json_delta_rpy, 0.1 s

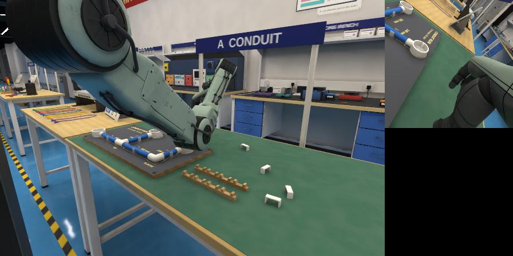R 530 507 109, 1 6 -100, -23 97 5, 50, tips 19 9 148, 20 103 150, 8 52 89, -13 49 79. Camera 90 -350 337, 40 87 -27, 91 -42 -1

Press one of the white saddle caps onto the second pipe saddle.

{"arm": {"position": {"x": 0.7, "y": -1.6, "z": 0.4}, "rotation": {"roll": 0.1, "pitch": -0.6, "yaw": -0.3}}}
